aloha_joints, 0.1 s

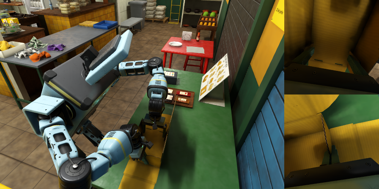R joints 127 41 -105 125 60 -77 88, 498 -150 24, 42 1 -91, 3 -100 1, 3. L joints 136 17 -108 99 100 -74 -8, 484 33 42, 0 0 -100, -100 -4 0, 108. Torso joints 314. Base. Camera 643 -661 810, -26 78 -57, 94 33 1
[2.366, 0.289, -1.884, 1.733, 1.743, -1.295, -0.147, 0.98, 2.210, 0.711, -1.824, 2.179, 1.041, -1.338, 1.537, 0.02, 0.314, 0.000, 0.000, 0.000]

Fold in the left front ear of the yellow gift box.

[2.392, 0.328, -1.868, 1.766, 1.760, -1.318, -0.155, 0.89, 2.206, 0.704, -1.832, 2.181, 1.025, -1.344, 1.546, 0.00, 0.314, 0.000, 0.000, 0.000]
